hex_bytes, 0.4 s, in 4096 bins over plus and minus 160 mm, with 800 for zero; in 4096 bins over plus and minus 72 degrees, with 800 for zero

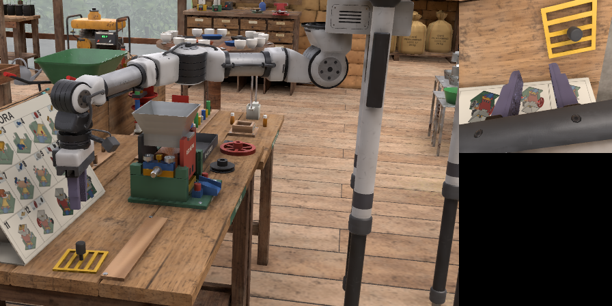R -310 488 1190, 1 100 0, -7 0 -100, 36. Base. Camera 1399, 1 30 95, 100 -2 0

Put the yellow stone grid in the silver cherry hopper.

7F48158737F07FB801AD2800800800
